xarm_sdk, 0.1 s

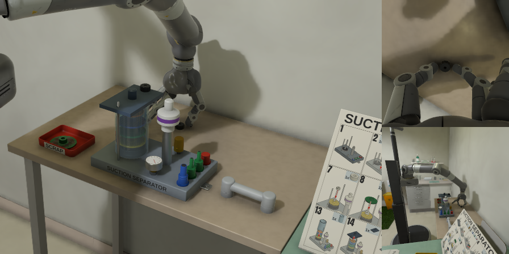R 677 -309 26, 0 0 -100, -50 87 0, 34, tips 0 -30 176, 30 125 157, 0 27 178, -30 124 157. Base. Camera -741 -644 782, 86 18 -47, 24 -97 6
arm.set_servo_cartesian([677.3, -308.9, 26.1, -180.0, -0.1, -150.1])
arm.set_gripper_position(187)
arm.move_thumb(0.0, -29.6, 175.8)
arm.move_index(30.3, 125.0, 156.6)
arm.move_middle(0.0, 27.3, 177.7)
arm.move_ring(-30.3, 124.3, 157.3)
base.move(0.0, 0.0, 0.0)

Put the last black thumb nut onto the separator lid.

arm.set_servo_cartesian([676.2, -308.8, 24.0, -179.9, -0.1, -150.2])
arm.set_gripper_position(188)
arm.move_thumb(0.0, -28.9, 176.1)
arm.move_index(30.3, 125.0, 156.5)
arm.move_middle(0.0, 26.6, 177.6)
arm.move_ring(-30.3, 124.5, 157.7)
